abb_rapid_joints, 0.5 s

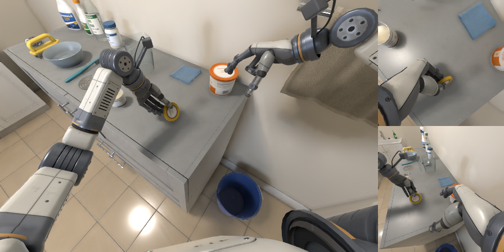R joints 85 81 -73 109 -69 57 -152, 435 -210 192, -10 57 -82, 99 15 -2, 90, tips 15 -6 124, 24 99 126, 6 99 125, -10 40 66, -21 39 59. L joints 53 12 -35 81 51 -100 86, 499 -4 57, -31 -69 -66, -65 -36 67, 0, tips 15 -38 124, 21 -53 126, 4 -51 125, -13 -50 121, -27 -49 110. Torso joints 536. Camera 111 -12 467, 57 -10 -82, -17 -99 0
T_ROB_R: MoveAbsJ [85.5,81.3,-72.7,108.8,-69.5,56.7,-152.0], vmax, fine, tool0;
T_ROB_R: g_MoveTo 90.3;
T_ROB_R: Set_thumb [15.1,-6.3,124.4];
T_ROB_R: Set_index [23.8,98.9,125.6];
T_ROB_R: Set_middle [6.5,99.2,125.1];
T_ROB_R: Set_ring [-9.9,40.3,65.9];
T_ROB_R: Set_little [-21.5,39.4,59.4];
T_ROB_L: MoveAbsJ [53.2,12.2,-35.1,80.6,50.7,-99.9,86.1], vmax, fine, tool0;
T_ROB_L: g_MoveTo 0.0;
T_ROB_L: Set_thumb [14.9,-37.7,124.3];
T_ROB_L: Set_index [20.7,-53.3,126.2];
T_ROB_L: Set_middle [3.8,-51.4,124.8];
T_ROB_L: Set_ring [-12.7,-50.2,121.1];
T_ROB_L: Set_little [-27.5,-49.4,109.6];
Set_torso [535.9];

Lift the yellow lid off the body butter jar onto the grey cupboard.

T_ROB_R: MoveAbsJ [85.5,81.1,-72.7,108.7,-69.5,56.7,-151.9], vmax, fine, tool0;
T_ROB_R: g_MoveTo 90.2;
T_ROB_R: Set_thumb [14.9,-6.8,124.4];
T_ROB_R: Set_index [23.8,99.0,125.6];
T_ROB_R: Set_middle [6.5,99.1,125.1];
T_ROB_R: Set_ring [-10.0,40.4,65.7];
T_ROB_R: Set_little [-21.3,39.7,59.0];
T_ROB_L: MoveAbsJ [52.8,12.4,-35.2,80.4,50.4,-99.4,85.7], vmax, fine, tool0;
T_ROB_L: Set_thumb [14.3,-50.9,119.5];
T_ROB_L: Set_index [20.1,-44.4,123.0];
T_ROB_L: Set_middle [3.9,-50.3,124.4];
T_ROB_L: Set_ring [-12.3,-47.9,119.9];
T_ROB_L: Set_little [-27.4,-49.4,109.6];
